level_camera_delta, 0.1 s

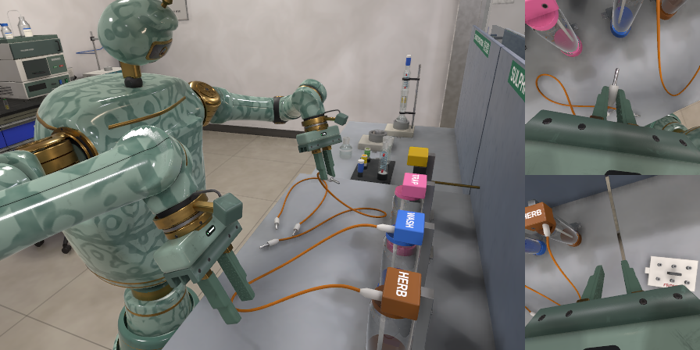R -50 347 361, 42 89 -17, -40 1 -92, 32. L 152 411 881, 20 92 -33, -85 0 -52, 15. Base. Camera 643, -2 42 91, 100 5 0

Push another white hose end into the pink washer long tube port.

R500500500 L531503506500482500486 B500500500
